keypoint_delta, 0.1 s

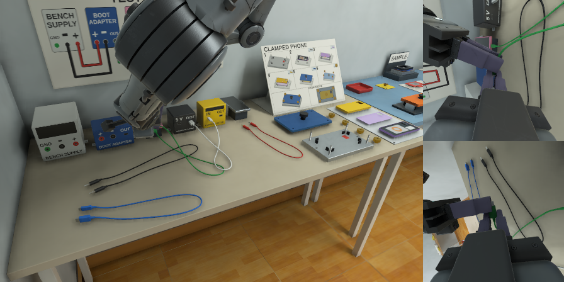R -169 408 766, -15 77 -63, -19 60 78, 15. L -198 403 749, -19 60 78, 11 80 -59, 8. Base. Camera 543, 1 52 85, 100 -1 0

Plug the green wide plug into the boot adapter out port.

R500500500497509512503491488 L500500500502517488498483512
